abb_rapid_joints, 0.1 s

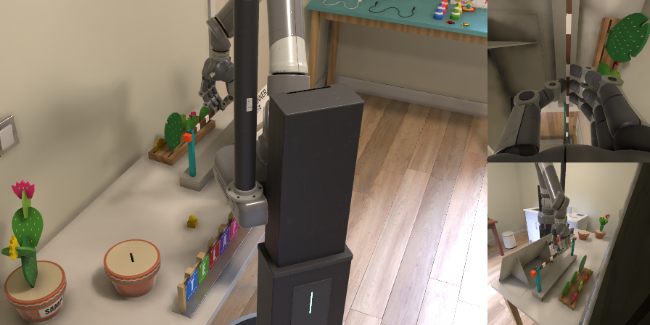R joints 20 31 28 109 -30 49 -41, 585 32 1012, 4 4 -100, 70 71 6, 0, tips 0 -15 175, 30 8 178, 0 9 178, -30 10 178. Torso joints 840. Base. Camera -1173 540 2001, 78 -27 -56, -32 -95 1
MoveAbsJ [20.0,30.7,27.5,109.0,-30.2,48.9,-41.3], vmax, fine, tool0;
g_MoveTo 0.1;
Set_thumb [0.0,-14.5,175.5];
Set_index [30.3,7.9,177.5];
Set_middle [0.0,8.9,178.2];
Set_ring [-30.3,10.0,177.7];
Set_torso [840.1];
Set_base [0.0,0.0,0.0];

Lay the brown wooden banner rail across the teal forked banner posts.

MoveAbsJ [19.8,31.1,27.2,109.2,-30.3,48.1,-40.8], vmax, fine, tool0;
g_MoveTo 0.0;
Set_thumb [0.0,5.2,166.0];
Set_index [30.3,-3.3,172.4];
Set_middle [0.0,-2.0,173.9];
Set_ring [-30.3,1.3,173.6];
